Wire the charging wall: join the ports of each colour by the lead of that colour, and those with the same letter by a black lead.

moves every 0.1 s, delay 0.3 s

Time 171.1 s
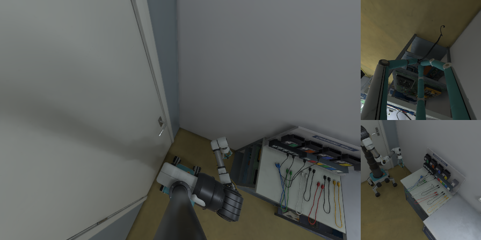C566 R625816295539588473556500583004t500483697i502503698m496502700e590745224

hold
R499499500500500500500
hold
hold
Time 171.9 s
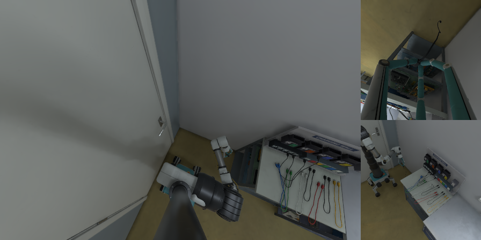C566 R625814298541588477550500587004t500483697i502503698m496502700e592744224

hold
hold
hold
hold
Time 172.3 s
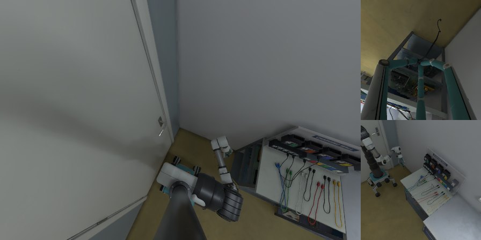C566 R625814298541588477550500587004t500483697i502503698m496502700e592744224

hold
hold
hold
hold
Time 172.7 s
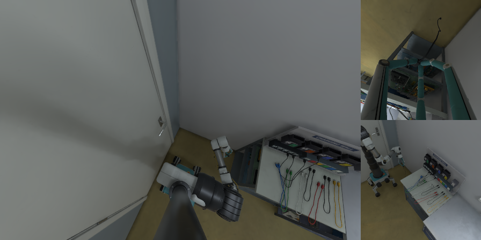C566 R625814298541588477550500587004t500483697i502503698m496502700e592744224

hold
hold
hold
hold
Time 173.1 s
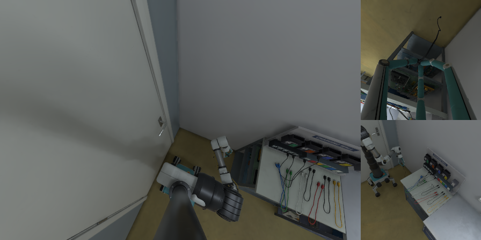C566 R625814298541588477550500587004t500483697i502503698m496502700e592744224

hold
hold
hold
hold
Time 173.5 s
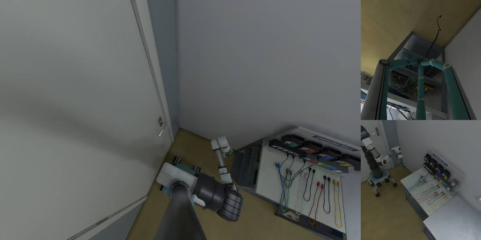C566 R625814298541588477550500587004t500483697i502503698m496502700e592744224

hold
hold
hold
Re512495499
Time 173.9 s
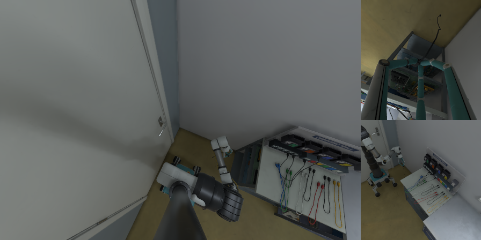C566 R625814298541588477550500587004t500483697i502503698m496502700e592744224

R499498500e528487500
Re542480501
Re547475504
Re547472506
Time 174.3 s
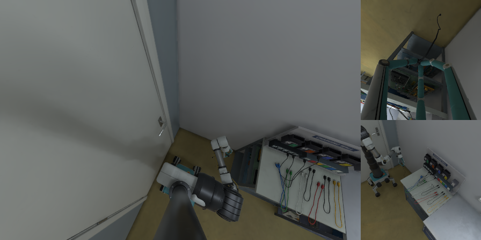C566 R625814298541588477550500587004t500483697i502503698m496502700e592744224

R499499499500500501500e545470509
Rt500534485i456473468m549472464e542469511
Rt500539482i451470463m553469459e540468513
Rt500543479i447468457m557467453e537467515
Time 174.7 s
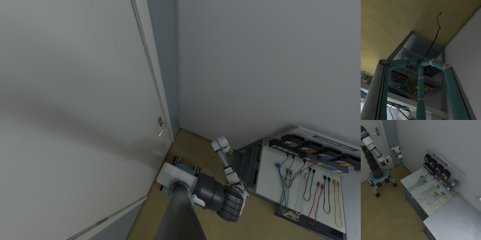C566 R625813298542588477550500587004t500483697i502503698m496502700e607737226

Rt500539482i451470462m554469458e534466517
Rt500535485i455472468m550471464e531466519
Rt500529488i461475473m544475470e528466521
Re525466522
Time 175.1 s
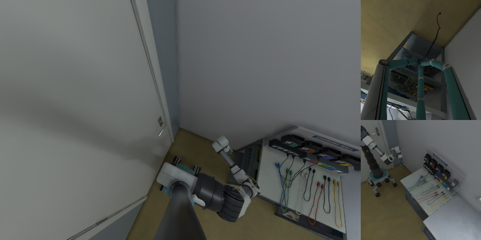C566 R625814298541588477550500587003t500484697i502503698m496502700e623723232

R499498499t500532487i458474471m547473467e521467522
Rt500530488i461475473m544475470e515476515
hold
hold
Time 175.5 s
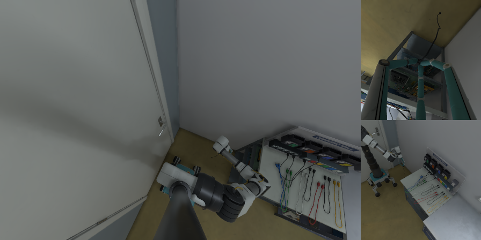C566 R625814298541588477549500587004t500483697i502503698m496502700e631712240

hold
hold
hold
R497491504500497499500
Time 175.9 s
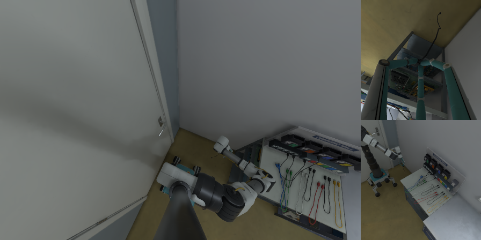C566 R625813298541588477550500587004t500483697i502503698m496502700e633709242

R495482510500494498500
R492472516500490497500
R490466520500488496500
R488459524500485495500
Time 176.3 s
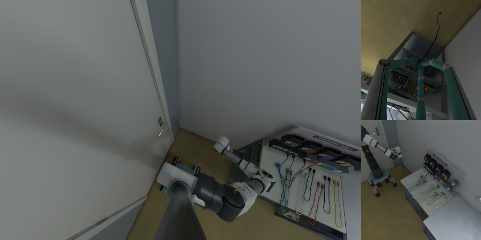C566 R625813298541588477549500587004t500483697i502503698m496502700e633709242

R487453528500483494500e503487518
R486449529499482494500e503485521
R486447530499481493500e503483522
R486447530499481493500
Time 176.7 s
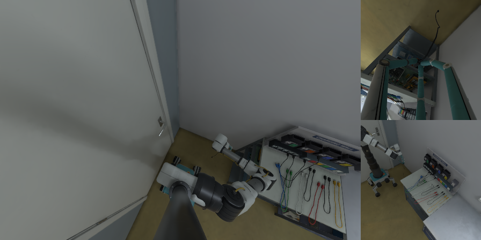C566 R623802305547587483537498593004t500483697i502503698m496502700e634707245

R486447530500481493500
R486447530500481494500
R487447530500481494500
R487448530500481493500e502478521
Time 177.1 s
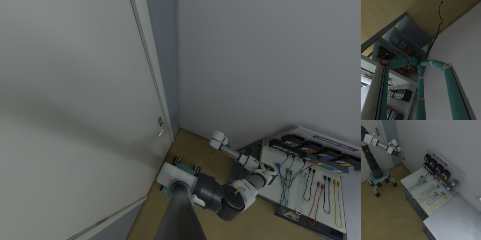C566 R619785316556583494515497599004t500483697i502503698m496502700e634702252

R486448529500481493500
R486447529500481493500
R486447527500482494500
R485446526501482494500e502473517
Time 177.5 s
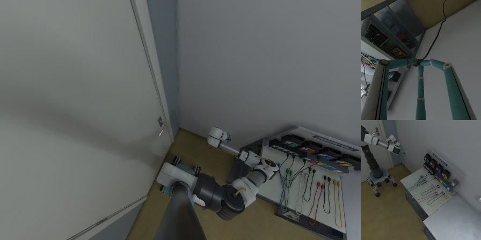C566 R615765329562578510489496599004t500483697i502503698m496502700e635694262

R483445524501483494500e504459521
R481444522502484494500e505444524
R480444520502485494500e504433524
R479444517503486494500e501430521
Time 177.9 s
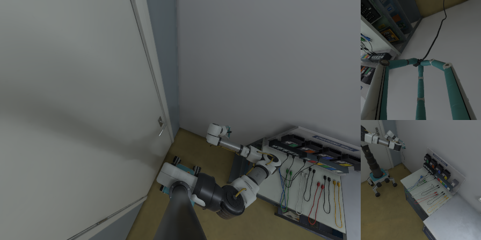C566 R611749338564574522470498595004t500483697i502503698m496502700e635688266

R478444515503486495500e498437516
R477444513504487495500e497441511
R476444512504487495500e496449508
R476444511505488495500e495455505
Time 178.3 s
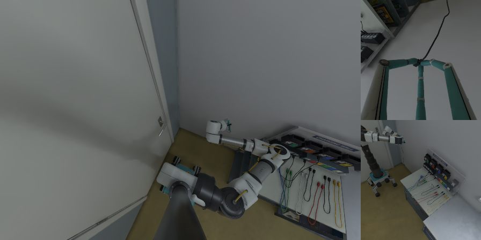C566 R605730346564568536453498588004t500483697i502503698m496502700e636668275

R476443511505488496500e492451502
R475444511505488496500e492452500
R475443511504488495500
R475444511504488495500
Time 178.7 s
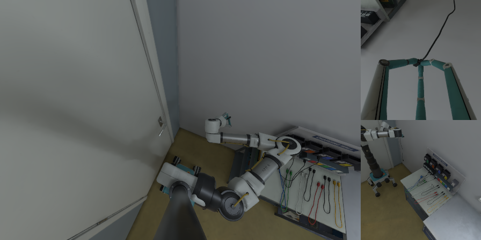C566 R597710352561562549439497579004t500483697i502503698m496502700e634649279

R476444511504488495500
R476443511505488495500
R476444511505488495500e498472491
R476444511505488495500e497472490
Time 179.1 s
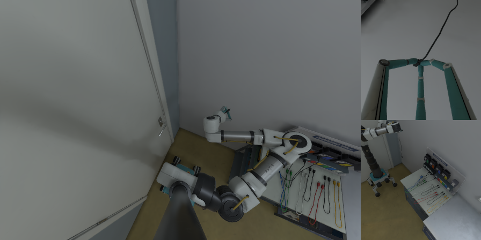C566 R588689357556555562427497568004t500483697i502503698m496502700e631632280

R477445511505488495500e497473489
R478447510505488496500e498477488
R479452510504489496500
R482458508504491497500
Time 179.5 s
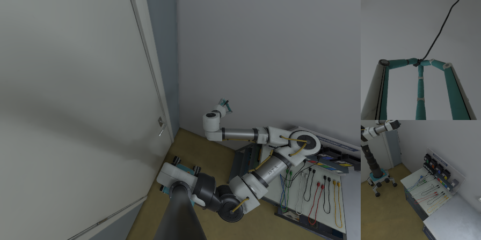C566 R580669362549549572418498557004t500483697i502503698m496502700e628622278

R485464507503492497500
R488473505503494498500
R491479504502495498500
R494488502
